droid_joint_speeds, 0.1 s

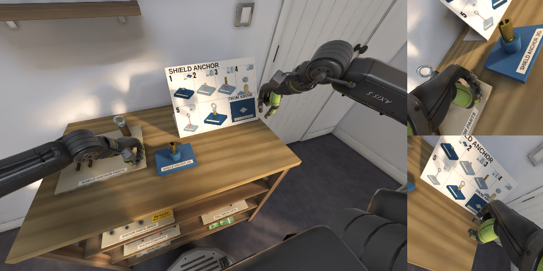R joints 135 85 -116 121 -100 74 -142, 425 -364 191, 1 0 -100, 100 0 1, 9, tips 15 30 124, 15 63 125, 7 44 74, -10 40 66, -21 39 60. L joints 82 45 -92 108 60 -54 40, 502 103 25, -1 0 -100, -84 54 0, 20, tips 15 -29 124, 24 -63 126, 6 -64 125, -10 -40 64, -21 -39 58. Torso joints 367. Base. Camera 98 -28 498, 66 -23 -71, -33 -94 0

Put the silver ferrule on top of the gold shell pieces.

[0.00, 0.00, 0.00, 0.00, 0.00, 0.00, 0.00, 0.91, 0.000, 0.000, 0.000, 0.000, 0.000, 0.000, 0.000, 0.000, 0.000, 0.000, 0.000, 0.000, 0.000, 0.000, 0.000, 0.13, -0.07, 0.10, 0.04, 0.12, -0.26, 0.20, 0.95, 0.000, 0.000, 0.000, 0.000, 0.000, 0.000, -0.007, 0.008, -0.010, 0.000, 0.000, -0.018, 0.000, 0.000, 0.000, 0.000, 0.000, 0.000, 0.00]
